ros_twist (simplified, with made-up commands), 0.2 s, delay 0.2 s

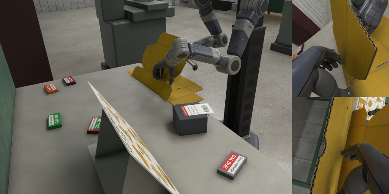R 438 -48 813, 73 -38 -57, 50 86 7, 96, tips 13 -13 122, 21 105 124, 4 106 125, -12 107 122, -28 104 102. L 518 137 885, 1 -12 -99, -12 98 -12, 58, tips 18 -11 124, 23 -84 126, 4 -83 125, -12 -83 122, -28 -86 109. Base. Camera 1037 1144 1380, -33 -82 -46, -91 40 -6

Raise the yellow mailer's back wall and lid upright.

right_twist: {linear: {x: 0.000, y: 0.000, z: 0.000}, angular: {x: 0.00, y: 0.00, z: 0.00}}
right_gripper: {position: 0.089}
right_thumb: {thumb_x: -0.005, thumb_y: 0.000, thumb_z: 0.000}
right_index: {index_x: 0.000, index_y: 0.000, index_z: 0.000}
right_middle: {middle_x: 0.000, middle_y: 0.000, middle_z: 0.000}
right_ring: {ring_x: 0.000, ring_y: 0.000, ring_z: 0.000}
right_little: {little_x: 0.000, little_y: 0.000, little_z: 0.000}
left_twist: {linear: {x: 0.059, y: 0.011, z: 0.059}, angular: {x: -0.69, y: -0.08, z: 0.18}}
left_gripper: {position: 0.058}
left_thumb: {thumb_x: 0.000, thumb_y: 0.000, thumb_z: 0.000}
left_index: {index_x: -0.007, index_y: 0.001, index_z: -0.002}
left_middle: {middle_x: 0.000, middle_y: 0.000, middle_z: 0.000}
left_ring: {ring_x: 0.000, ring_y: 0.000, ring_z: 0.000}
left_little: {little_x: 0.000, little_y: 0.000, little_z: 0.000}
cmd_vel: {linear: {x: 0.000, y: 0.000}, angular: {z: 0.00}}
